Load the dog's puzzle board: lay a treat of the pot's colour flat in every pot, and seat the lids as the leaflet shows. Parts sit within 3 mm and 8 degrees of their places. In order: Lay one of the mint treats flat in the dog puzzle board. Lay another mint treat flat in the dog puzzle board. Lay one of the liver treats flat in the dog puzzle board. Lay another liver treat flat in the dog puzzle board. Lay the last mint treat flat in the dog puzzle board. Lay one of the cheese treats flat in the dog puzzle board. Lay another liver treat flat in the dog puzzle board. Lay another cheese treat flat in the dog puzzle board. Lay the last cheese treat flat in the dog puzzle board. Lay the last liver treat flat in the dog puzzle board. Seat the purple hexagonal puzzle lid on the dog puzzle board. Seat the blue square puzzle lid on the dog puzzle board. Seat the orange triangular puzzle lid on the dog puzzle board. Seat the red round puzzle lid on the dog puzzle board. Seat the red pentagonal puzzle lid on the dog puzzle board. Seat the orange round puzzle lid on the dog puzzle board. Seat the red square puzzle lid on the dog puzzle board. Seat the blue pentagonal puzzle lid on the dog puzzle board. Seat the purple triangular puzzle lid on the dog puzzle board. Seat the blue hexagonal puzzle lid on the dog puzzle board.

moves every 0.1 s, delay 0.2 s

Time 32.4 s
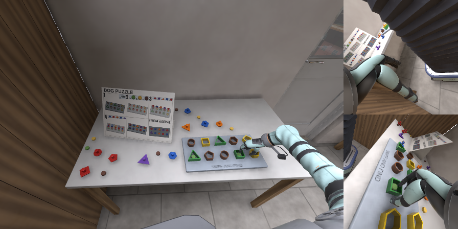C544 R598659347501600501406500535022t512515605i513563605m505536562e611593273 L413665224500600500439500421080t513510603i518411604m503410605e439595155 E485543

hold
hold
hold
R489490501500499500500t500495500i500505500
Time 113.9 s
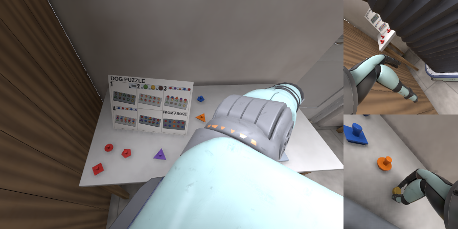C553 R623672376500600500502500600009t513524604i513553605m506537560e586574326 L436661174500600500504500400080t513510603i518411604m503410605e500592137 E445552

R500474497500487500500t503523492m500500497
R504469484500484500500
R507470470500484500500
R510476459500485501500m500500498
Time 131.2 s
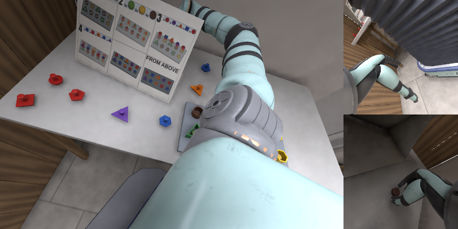C559 R506612410500600500400500508014t513521605i513558606m506536562e561551348 L458655158500600500503500400080t513510603i518411604m503410605e497558108 E445552

Rt501506498i501491497m500500499
Rt502515494i503483493m500500497
Rt502521491i504476490
Ri504478491m500500497
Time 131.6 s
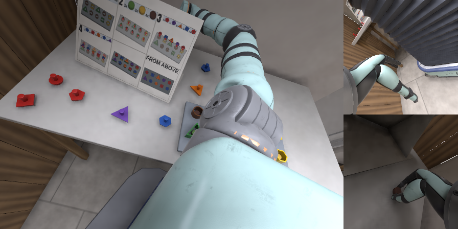C559 R506613410500600500400500508009t513524605i513555606m506537562e561551348 L458655158500600500503500400080t513510603i518411604m503410605e497558109 E445552

R501497499t502523492i502478491m500500497
R500486499500498500500t505522492i498478490
R502474498500496500500t507518494i496480492m500500497
R516469493500496500500t508512497i499487496
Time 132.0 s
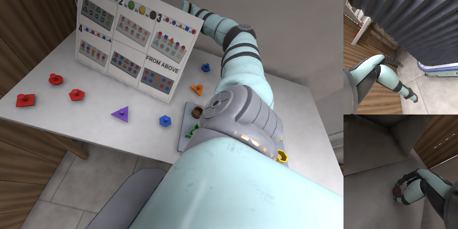C559 R506612410500600500400500508007t509525604i518553605m506537558e561550348 L458655158500600500503500400080t513510603i518411604m503410605e497558108 E445552

R532469488500496500500t505510497i502490497m500500497
R543473485500495500500t502513496i502487496
R549477485499495500500t500515496i502485495m500500498
R551480487499495500500t500517495i503482494m500501499
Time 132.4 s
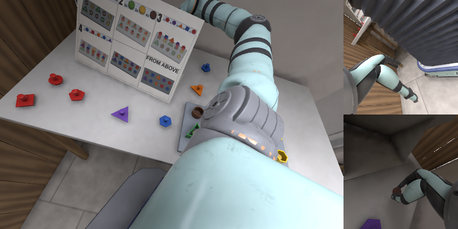C559 R515600407500600501400500501009t516524604i513554605m506537555e570538344 L458655158500600500503500400080t513510603i518411604m503410605e498558108 E445552

R552482488499495500500t500520494i503480493m500501499
R552484488499495500500t500522492i504478491
R552486487499495500500
R553488485500496500500i504477490
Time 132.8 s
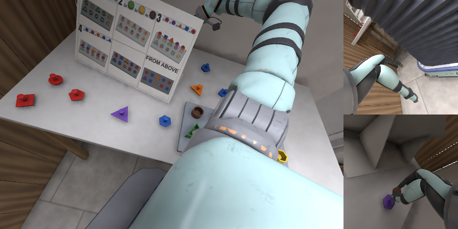C559 R537593402500600500400500494009t515524604i513553606m506537553e570520340 L458655158500600500503500400080t513510603i518411604m503410605e497558108 E445552

R554490482500496499500
R551493476500495499500
R548496471499495499500
R545498465499496499500t505522492
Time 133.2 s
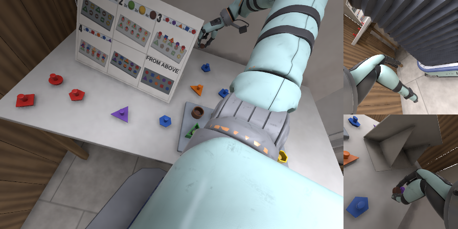C559 R559589395500600501401500488008t512524604i517553606m506538553e568512337 L458655158500600500503500400080t513510603i518411604m503410605e497558108 E445552

R541500460499496500500
R536502456499495500500
R532504454500495499500t507522492
R529504451499496499500
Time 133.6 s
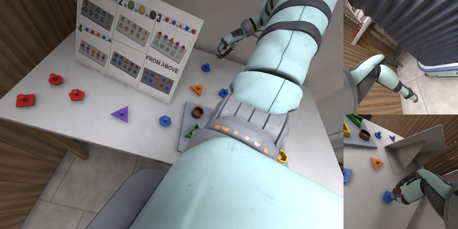C559 R578589380499600501402499481008t511525604i517553606m506538553e567507335 L458655158500600500503500400080t513510603i518411604m503410605e497558108 E445552

R527504450499496499500
R525505449499495499500
R523506448499495500500
R522505448499495500500
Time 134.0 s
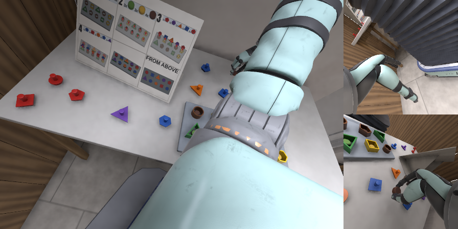C559 R590592359500600501403500475009t514524604i517553606m506538553e567504332 L458655158500600500503500400080t513510603i518411604m503410605e497558109 E445552

R521505447499495500500
R519505447499495500500
R518506447499496499500
R518506446499496499500t505523491
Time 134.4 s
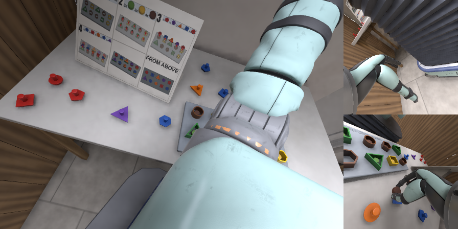C559 R599595336499600501405500468009t515524605i517553606m506538553e569504332 L458655158500600500503500400080t513510603i518411604m503410605e497558109 E445552

R517505447499495500500
R515504453499495500500
R512504462499495499500
R506505478
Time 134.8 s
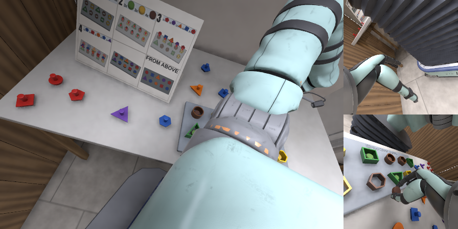C559 R606597314499600501407500462009t517524604i517553606m506538553e573509333 L458655158500600500503500400080t513510603i518411604m503410605e497558109 E445552

R501506492
R500504498t502520493i499480492
Rt501513496i498486495
Rt499510497i498489496
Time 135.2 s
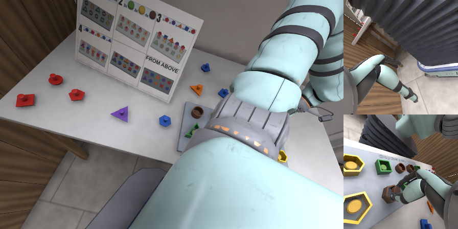C559 R608600306500600501409500459009t517524604i517553606m506538553e575512333 L458655158500600500503500400080t513510603i518411604m503410605e497558109 E445552

R500498499i501491497
Rt497511497
Ri501490497
hold
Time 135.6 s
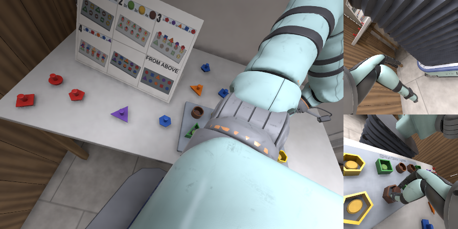C559 R608600306500600500409500459009t518524604i513554605m506538553e575512333 L458655158500600500503500400080t513510603i518411604m503410605e497558109 E445552

hold
hold
Rt499510498i502489497
R499499500
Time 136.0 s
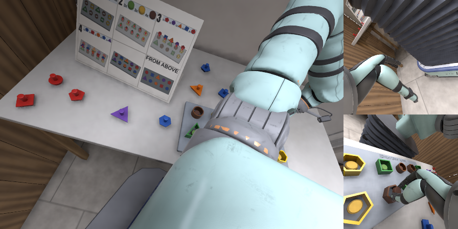C559 R608600306500600500409500459009t516524604i513554605m506538553e575511333 L458655158500600500503500400080t513510603i518411604m503410605e497558109 E445552

hold
Rt498511497
hold
hold
